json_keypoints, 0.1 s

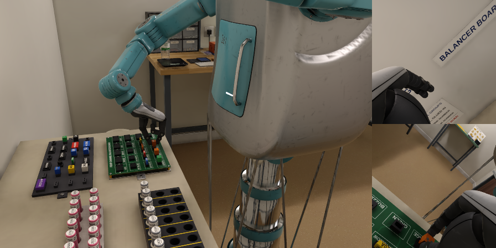R 272 -220 46, 0 0 -100, -100 4 0, 2, tips 16 35 124, 17 58 126, 7 45 63. L 516 -36 506, 0 0 -100, -100 0 0, 96, tips 15 12 123, 21 -106 124, 4 -106 125. Base. Camera 397 654 476, -23 -89 -39, -97 25 0
{"right": {"points": [272.4, -219.4, 165.9, 282.7, -220.1, 45.8, 261.2, -219.2, 45.9], "thumb": [15.8, 34.7, 124.0], "index": [16.5, 57.5, 125.7], "middle": [6.8, 44.9, 62.8]}, "left": {"points": [515.9, -36.0, 625.9, 458.3, -36.2, 505.7, 574.3, -36.1, 506.1], "thumb": [15.2, 12.0, 123.1], "index": [21.2, -105.7, 124.2], "middle": [4.1, -106.2, 125.3]}, "base": [0.0, 0.0, 0.000]}

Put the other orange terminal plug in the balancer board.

{"right": {"points": [271.3, -219.1, 161.8, 282.0, -219.8, 41.8, 262.0, -219.4, 41.7], "thumb": [19.9, 62.2, 112.0], "index": [21.5, 30.0, 112.1], "middle": [6.8, 44.8, 63.8]}, "left": {"points": [515.8, -36.2, 626.0, 458.5, -36.5, 505.7, 574.5, -36.4, 506.4]}}
